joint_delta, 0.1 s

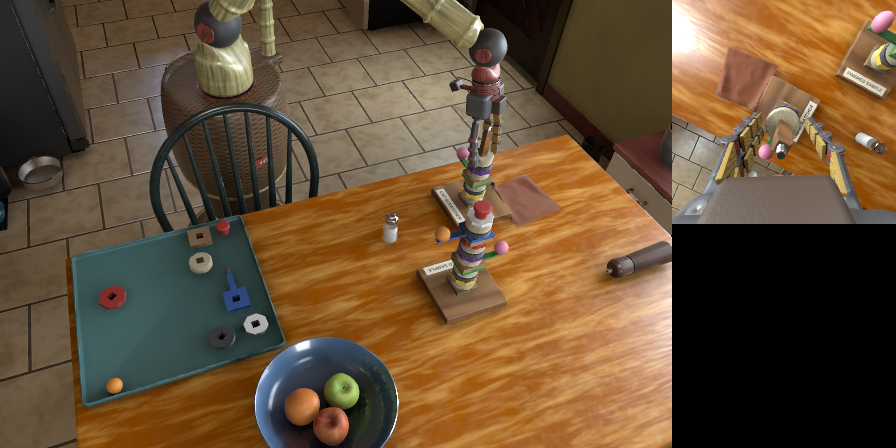R joints -25 35 22 60 -2 54 15, 739 321 189, 16 4 -99, 19 -98 -1, 69. Torso joints 162. Base. Camera 1381 -678 1130, -53 43 -73, 63 78 1

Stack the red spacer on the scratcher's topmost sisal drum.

R498475507522499495502500
